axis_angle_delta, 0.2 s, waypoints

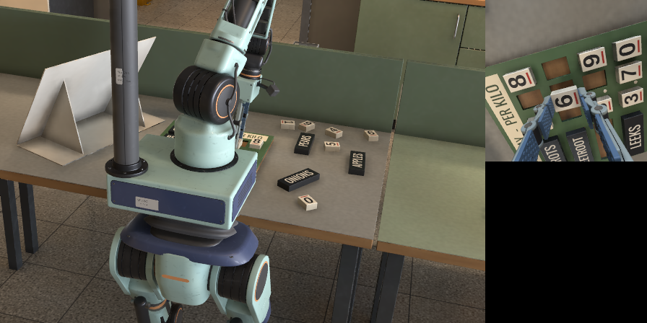R 436 33 63, -8 11 -99, -100 -1 8, 43. Base. Camera -1236 -390 850, 87 21 -45, 26 -96 6

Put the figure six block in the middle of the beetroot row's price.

position: 0.0 0.0 0.0; rotation: -0.26 -0.44 -0.86 0.1; gripper: 3.3
